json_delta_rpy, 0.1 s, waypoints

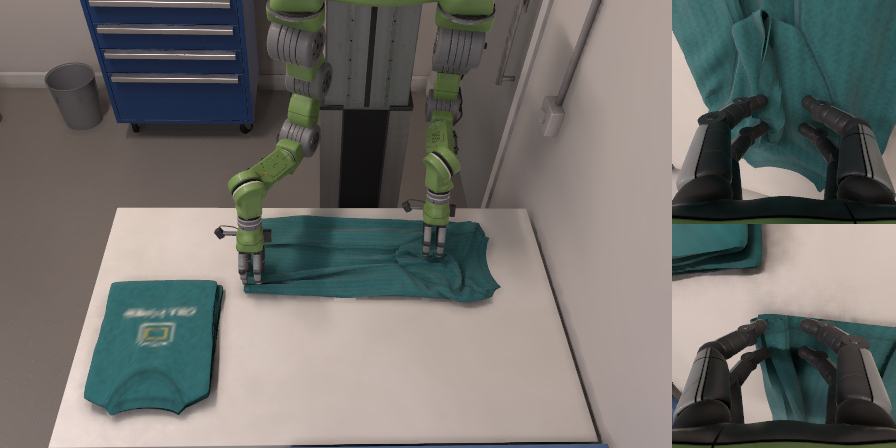R 420 -313 32, 29 1 -96, -96 5 -29, 36, tips 18 -26 147, 18 26 147, -18 25 147, -18 -26 147. L 335 168 39, 29 1 -96, -95 14 -28, 37, tips 19 27 147, 18 -26 147, -18 -26 147, -18 26 147. Base. Camera 1396 -152 1336, -66 3 -75, 2 100 3

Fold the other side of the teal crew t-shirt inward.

{"right": {"position": {"x": -6.7, "y": 0.5, "z": 2.0}, "rotation": {"roll": -0.1, "pitch": 2.8, "yaw": 0.0}, "grip": 0.35, "thumb": {"thumb_x": 0.0, "thumb_y": -4.0, "thumb_z": 0.0}, "index": {"index_x": 0.0, "index_y": 3.6, "index_z": -0.1}, "middle": {"middle_x": 0.0, "middle_y": 4.0, "middle_z": -0.1}, "ring": {"ring_x": 0.0, "ring_y": -3.7, "ring_z": -0.1}}, "left": {"position": {"x": -6.9, "y": 1.3, "z": 1.3}, "rotation": {"roll": -0.5, "pitch": 2.3, "yaw": 1.3}, "grip": 0.35, "thumb": {"thumb_x": 0.0, "thumb_y": 3.4, "thumb_z": 0.0}, "index": {"index_x": 0.0, "index_y": -3.6, "index_z": -0.1}, "middle": {"middle_x": 0.0, "middle_y": -3.7, "middle_z": -0.1}, "ring": {"ring_x": 0.0, "ring_y": 4.5, "ring_z": -0.1}}, "base": {"forward": -0.2, "left": 0.0, "turn_left": 0.0}}
